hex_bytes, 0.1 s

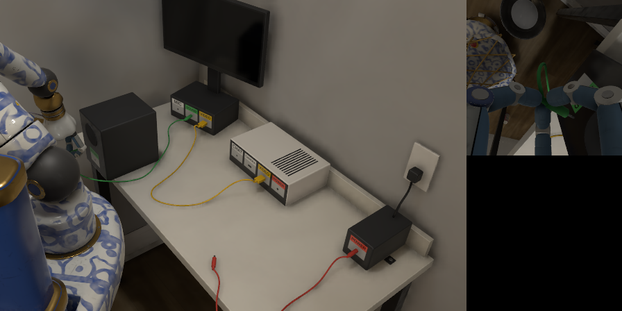R -424 903 1149, 10 99 10, 75 -14 64, 8, tips 0 -12 132, 11 6 132, -11 4 132. Base. Camera 1000, 3 61 79, 100 -4 0

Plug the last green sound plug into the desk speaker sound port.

81C8148C28278177EDFFF800800800800800800800800800800800800
